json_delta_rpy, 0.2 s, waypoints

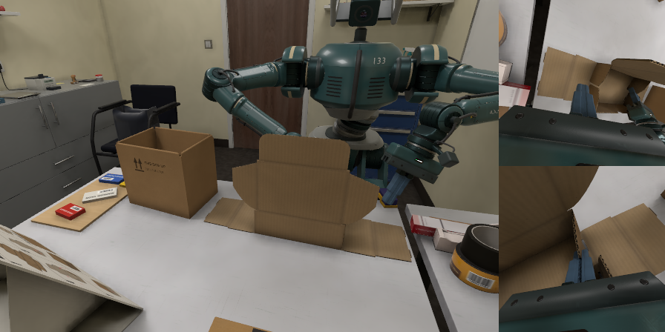R 489 -199 31, 64 -19 -75, -27 -96 1, 3. L 483 95 122, 25 -36 -90, 6 -92 38, 0. Base. Camera 1105 -47 478, -86 -28 -43, -30 95 -2

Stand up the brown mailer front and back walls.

{"right": {"position": {"x": 0.9, "y": 0.2, "z": -11.9}, "rotation": {"roll": 0.6, "pitch": -0.4, "yaw": 0.1}, "grip": 0.00}, "left": {"position": {"x": 6.5, "y": 31.4, "z": -2.6}, "rotation": {"roll": -6.5, "pitch": -6.3, "yaw": 2.6}}, "base": {"forward": -0.1, "left": -0.1, "turn_left": 0.0}}
